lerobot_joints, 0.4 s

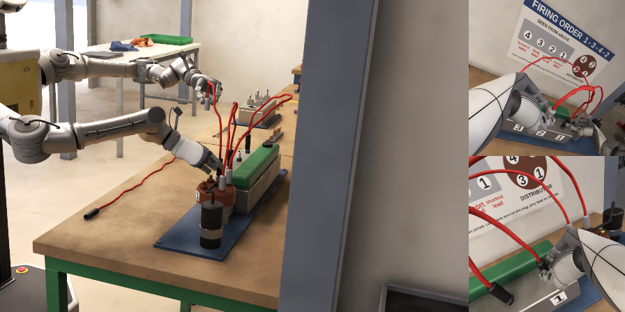R joints 69 30 -50 69 -146 50 -71, 851 13 131, 41 68 -60, 84 -54 -4, 2, tips 17 38 133, 18 65 136, 7 49 67, -11 47 60. L joints 52 71 -46 114 51 -33 111, 726 208 277, 27 -85 -44, -95 -30 0, 4, tips 16 -37 134, 17 -65 135, 7 -49 67, -11 -47 60. Torso joints 646. Base. Camera 1415 -1452 673, -31 90 -31, 94 35 6
{"right_j1.pos": 69.2, "right_j2.pos": 30.5, "right_j3.pos": -50.4, "right_j4.pos": 68.9, "right_j5.pos": -145.8, "right_j6.pos": 49.7, "right_j7.pos": -71.4, "right_grip.pos": 2, "right_thumb_x.pos": 16.6, "right_thumb_y.pos": 38.3, "right_thumb_z.pos": 133.4, "right_index_x.pos": 17.8, "right_index_y.pos": 64.5, "right_index_z.pos": 135.6, "right_middle_x.pos": 6.8, "right_middle_y.pos": 49.1, "right_middle_z.pos": 67.5, "right_ring_x.pos": -10.8, "right_ring_y.pos": 46.9, "right_ring_z.pos": 60.1, "left_j1.pos": 52.5, "left_j2.pos": 70.8, "left_j3.pos": -45.6, "left_j4.pos": 113.8, "left_j5.pos": 50.9, "left_j6.pos": -32.8, "left_j7.pos": 110.9, "left_grip.pos": 4, "left_thumb_x.pos": 16.3, "left_thumb_y.pos": -37.2, "left_thumb_z.pos": 134.3, "left_index_x.pos": 16.7, "left_index_y.pos": -65.4, "left_index_z.pos": 135.4, "left_middle_x.pos": 7.1, "left_middle_y.pos": -48.8, "left_middle_z.pos": 67.4, "left_ring_x.pos": -10.9, "left_ring_y.pos": -47.0, "left_ring_z.pos": 60.2, "t1.pos": 646.1, "forward.pos": 0.0, "left.pos": 0.0, "turn_left.pos": 0.0}

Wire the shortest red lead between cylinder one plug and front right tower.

{"right_j1.pos": 70.0, "right_j2.pos": 30.7, "right_j3.pos": -50.6, "right_j4.pos": 69.1, "right_j5.pos": -144.8, "right_j6.pos": 51.1, "right_j7.pos": -71.8, "right_grip.pos": 0, "right_thumb_x.pos": 20.5, "right_thumb_y.pos": 74.9, "right_thumb_z.pos": 114.7, "right_index_x.pos": 25.3, "right_index_y.pos": 25.5, "right_index_z.pos": 113.7, "right_middle_x.pos": 6.8, "right_middle_y.pos": 49.1, "right_middle_z.pos": 67.6, "right_ring_x.pos": -10.8, "right_ring_y.pos": 46.9, "right_ring_z.pos": 60.2, "left_j1.pos": 52.5, "left_j2.pos": 70.9, "left_j3.pos": -45.5, "left_j4.pos": 114.0, "left_j5.pos": 50.9, "left_j6.pos": -32.9, "left_j7.pos": 111.0, "left_grip.pos": 0, "left_thumb_x.pos": 16.4, "left_thumb_y.pos": -55.3, "left_thumb_z.pos": 128.2, "left_index_x.pos": 19.7, "left_index_y.pos": -47.5, "left_index_z.pos": 128.7, "left_middle_x.pos": 7.1, "left_middle_y.pos": -48.8, "left_middle_z.pos": 67.4, "left_ring_x.pos": -10.9, "left_ring_y.pos": -47.1, "left_ring_z.pos": 60.2, "t1.pos": 645.3, "forward.pos": 0.0, "left.pos": 0.0, "turn_left.pos": 0.0}
